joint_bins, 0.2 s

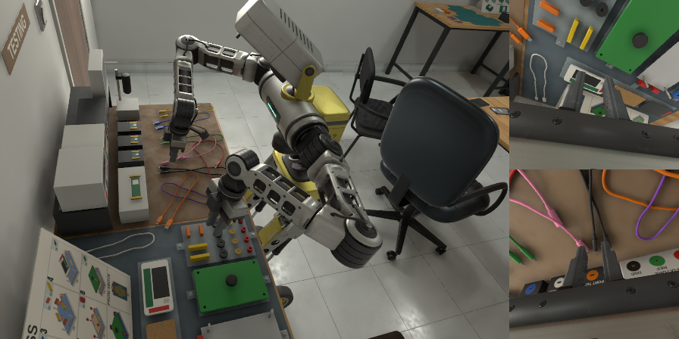R joints 93 34 -103 116 -103 80 -89, 402 -107 69, 17 -5 -98, 13 99 -3, 21. L joints 117 78 -104 134 -92 90 -111, 354 299 185, 25 7 -97, -25 97 0, 26. Torso joints 371. Base. Camera 523 797 902, -32 -65 -69, -94 30 15

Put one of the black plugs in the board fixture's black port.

126 123 128 122 121 119 113 49 128 128 128 128 128 128 128 61 128 128 128 128
